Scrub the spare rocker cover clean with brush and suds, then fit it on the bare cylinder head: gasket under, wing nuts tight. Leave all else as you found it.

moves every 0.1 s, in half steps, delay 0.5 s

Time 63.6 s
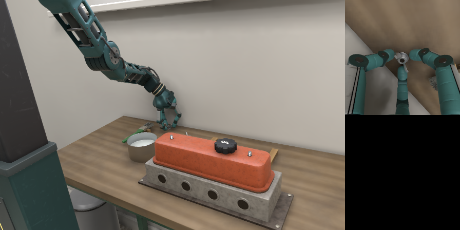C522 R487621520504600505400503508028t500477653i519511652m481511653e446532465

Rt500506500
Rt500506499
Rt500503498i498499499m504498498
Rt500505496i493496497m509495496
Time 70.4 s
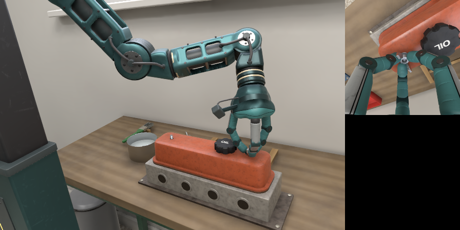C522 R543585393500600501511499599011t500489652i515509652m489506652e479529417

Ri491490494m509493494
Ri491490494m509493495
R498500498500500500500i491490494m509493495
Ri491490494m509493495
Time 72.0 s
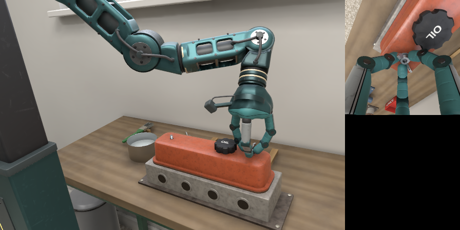C522 R542585392500600501545499589017t500486652i517510652m486508652e484525416

Ri511506503
R496498502i511507502
R496484504500494502500i512507503
R496470504500486500500i512507503
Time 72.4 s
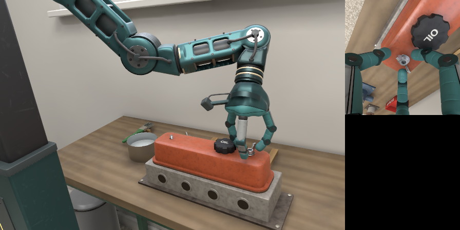C522 R541583393500600500546500589043t500467652i522513650m474515652e483526416

R496474502500468500500
R496488500500450500500i499500500
R496496500500442500500i493496499
R498498498500440500500i491495499
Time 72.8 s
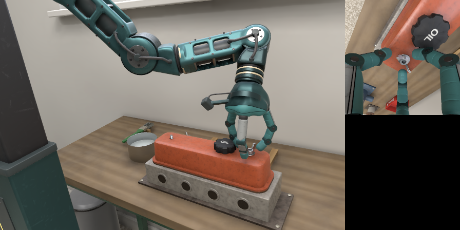C522 R541583393500600500546500589042t500470653i524514651m475515652e483526416

R498500498500438500500
R496500498500438500500
R496498500500440500500
R496500500500444500500
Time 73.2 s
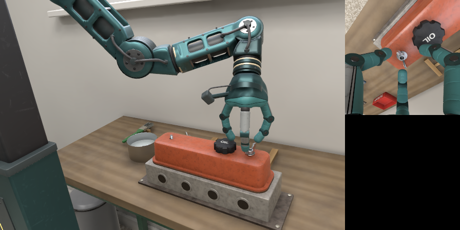C522 R540578393500600500524500597050t500470653i535520654m475515652e479529417

R498508498500458500500
R500516498500476500500
R500524500500490500500
R498526500
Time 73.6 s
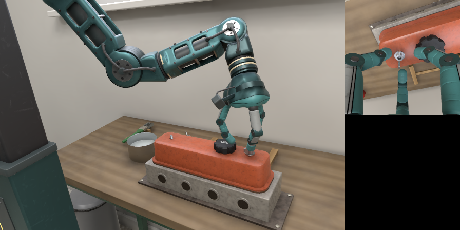C522 R539578393499600500477500597043t500470653i526515653m475515652e471534417

R498518500
R500506500500500498500
hold
hold
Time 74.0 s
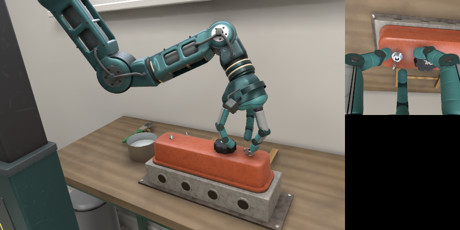C522 R539580393499600500448500585043t500470653i526515653m475515652e466536417

R514500493
R527500486
R526500476
R518500469
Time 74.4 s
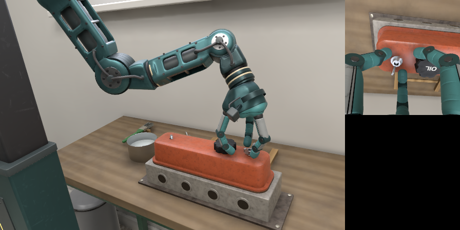C522 R539583393499600500447500585043t500470653i526515653m475515652e465537417

R501498464500500500500m500500501
R487500465
R476500472m503498500
R467500482m505497499
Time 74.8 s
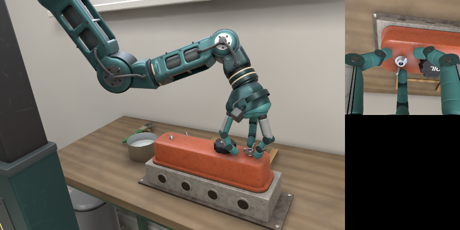C522 R541583391499600500447500585043t500470653i526515653m475515652e468536416

R460502497m506496498
R459502513m507496498
R468502526m506496498
R477502536
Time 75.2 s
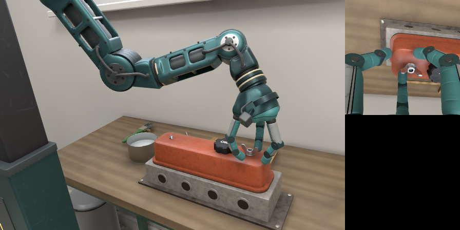C522 R542583384500600500446500584046t500470653i526515653m471517654e468535413

R491504541
R509504539m498501501
R524506530m496503502
R534504520m494504502
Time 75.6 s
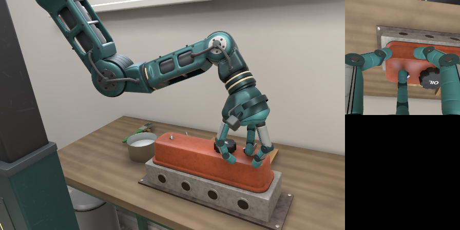C522 R536583383500600500447500585043t500470653i526515653m474515653e463538414

R536502503m493504502
R535500487m493504502
R526500474m494504502
R516500467
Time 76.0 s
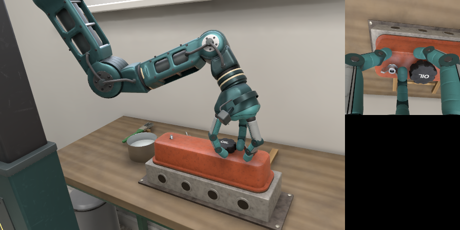C522 R534583390500600500447500585038t500470653i526515653m481511650e462538416

R501500464m498501500
R488500467m501500499
R474500474m503498499
R465502485m506497499
